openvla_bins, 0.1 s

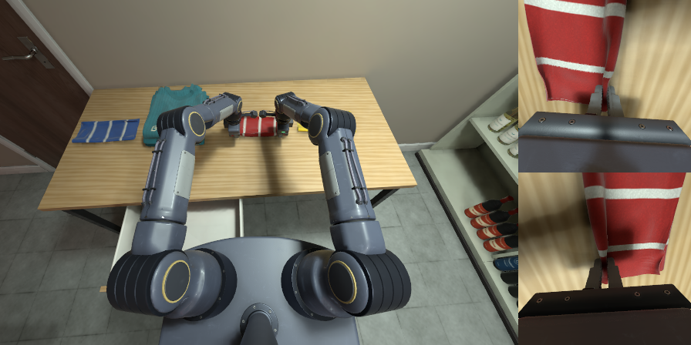R 100 -185 1000, 0 34 94, -1 -94 34, 9. L -107 -182 999, 0 34 94, 2 94 -34, 8. Base. Head 0 60. Camera 1592, 0 -49 -87

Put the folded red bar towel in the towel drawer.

128 128 128 128 128 128 10 128 128 128 128 128 128 10 128 128 128 128 128
